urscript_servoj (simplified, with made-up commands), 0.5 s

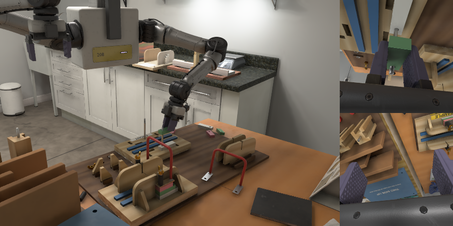R joints 134 64 -119 103 -70 97 -145, 466 -398 519, 0 0 -100, 0 100 0, 94. L joints 80 36 -113 111 74 -48 -6, 431 90 146, 1 -32 -95, 100 8 -2, 24. Torso joints 571. Base. Camera 1436 -668 698, -74 56 -36, 60 80 3
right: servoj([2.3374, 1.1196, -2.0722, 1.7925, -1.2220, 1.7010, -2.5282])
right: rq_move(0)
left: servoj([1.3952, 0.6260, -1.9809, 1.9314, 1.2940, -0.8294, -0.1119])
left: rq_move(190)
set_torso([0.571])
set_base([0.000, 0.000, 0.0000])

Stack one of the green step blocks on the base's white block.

left: servoj([1.2981, 0.6025, -2.0144, 1.8416, 1.1950, -0.7251, -0.1193])
left: rq_move(252)
